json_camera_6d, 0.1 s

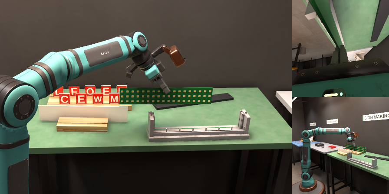R 79 -29 1550, 56 72 40, -9 -43 90, 3. Base. Camera 826, 3 -90 -43
{"arm": {"position": [0.079, -0.029, 1.550], "rotation": [-0.824, 0.538, 0.179, -0.086, -0.430, 0.899], "gripper": 0.003}, "base": [0.000, 0.000, 0.000]}

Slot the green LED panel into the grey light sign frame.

{"arm": {"position": [0.146, -0.026, 1.551], "rotation": [-0.819, 0.548, 0.173, -0.099, -0.432, 0.896], "gripper": 0.000}, "base": [0.000, 0.000, 0.000]}
